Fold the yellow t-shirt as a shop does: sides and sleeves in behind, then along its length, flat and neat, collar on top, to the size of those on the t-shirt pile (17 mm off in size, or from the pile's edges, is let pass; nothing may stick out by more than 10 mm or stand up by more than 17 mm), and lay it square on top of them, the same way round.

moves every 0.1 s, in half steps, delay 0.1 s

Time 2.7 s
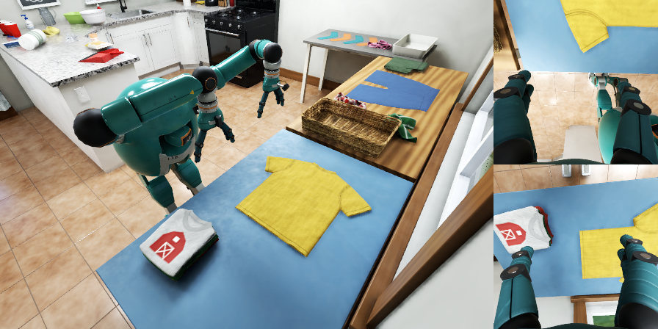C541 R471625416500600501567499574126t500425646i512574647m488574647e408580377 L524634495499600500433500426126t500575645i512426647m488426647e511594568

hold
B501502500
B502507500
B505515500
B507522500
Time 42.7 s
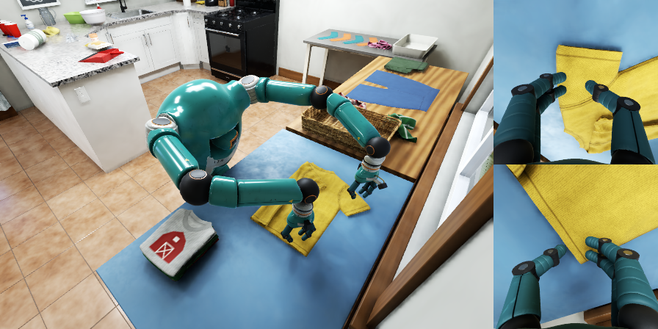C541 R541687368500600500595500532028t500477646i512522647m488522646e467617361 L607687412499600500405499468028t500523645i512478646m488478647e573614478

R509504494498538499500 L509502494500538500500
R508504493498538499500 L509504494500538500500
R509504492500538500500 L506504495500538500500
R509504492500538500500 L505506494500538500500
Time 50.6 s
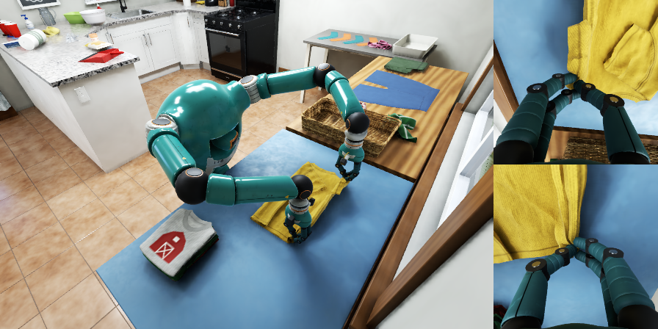C541 R541687370506600495574492433000t500494645i512505647m488505647e465614359 L593670423506600494426508567000t500505645i512494647m488506643e578601500

R494498505492500494500 L475492523493500492500
R492498507493500492500 L473494522493500492500
R492498507493500492500 L473496522493500492500
R494500505493500492500 L474502521493500492500
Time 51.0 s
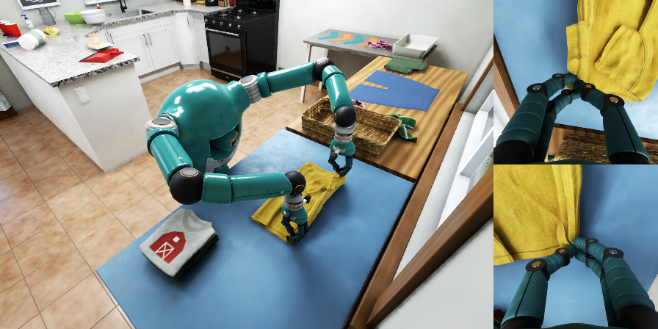C541 R539687371511599490573485434000t500494645i512505647m488505647e462613358 L588669428511599489426516566000t500505645i512494647m488506643e579598508

R495502506493500492500 L474506521492500494500
R494504505493500492500e490490497 L477512520494500495500e499494527
R494504505493500492500 L477514520493500492500e499494524
R494504505493500492500 L477516517493500492500e500500520
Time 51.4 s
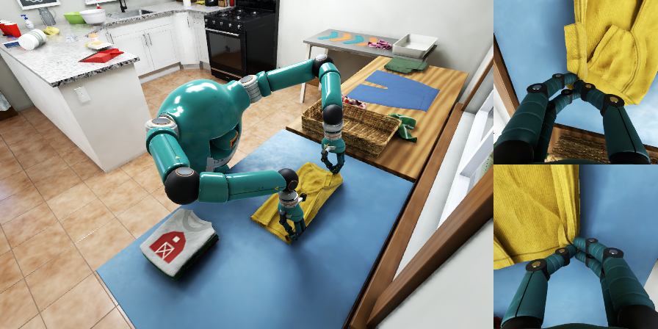C541 R538687372517597484572477435000t500494645i512504647m488505647e460611357 L583670433517597484427523565000t500505645i512494647m488506643e579597515

R494506505493500492500 L478520519495500494500e501504521
R495502504493500492500 L481520515493500492500e501504518
R495504506493500492500 L481522515493502492500e501504516
R494506505495500494500 L481526515494500495500
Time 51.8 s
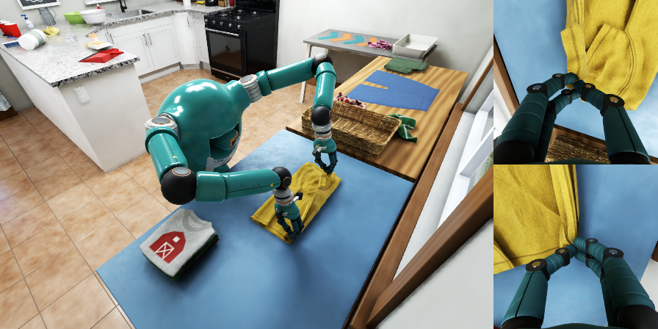C541 R537688373523595480570469436000t500494645i512504647m488505647e458610356 L578674436523595479429531564000t500505645i512494647m488506643e579597519

R496504505495500494500 L485524513494500495500
R496506505495500494500 L486526512495500494500
R496506505493500492500 L486524512493500492500
R496504502492500494500 L487522510493500492500
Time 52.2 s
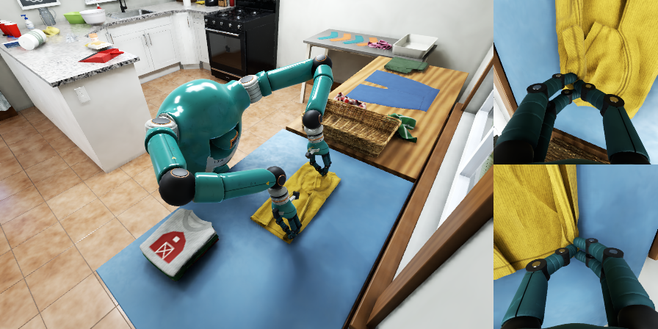C541 R536689373528593476569463437000t500494645i512504647m488505647e456611356 L575680439527593475431536562000t500505645i512494647m488506643e579599522

R496504502494500495500 L490520510495500494500
R498506503495500494500 L491522508495500494500
R499506502495500494500 L491520508494500495500
R497504500495500494500 L492520507494500495500
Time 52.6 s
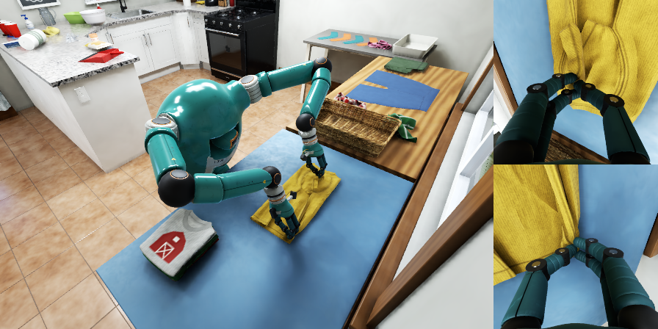C541 R536690374532590471566456439000t500494645i512504647m488505647e456612355 L573685441532590471433543560000t500505645i512494647m488506643e580602523

R497504500495500496500 L494516505495500494500
R499504502497500498500 L495512504
hold
hold
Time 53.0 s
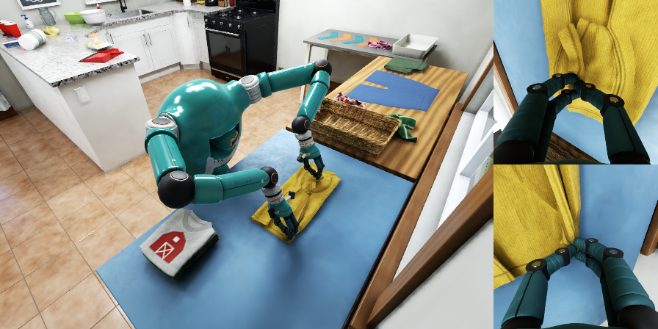C541 R535691374535588469565453440000t500494645i512504647m488505647e456613355 L572687442535588469434547559000t500505645i512494647m488506643e580604523

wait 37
R496500502 L496500502
R495500504 L495502504
R494500505 L494502505
R494502505 L494502505
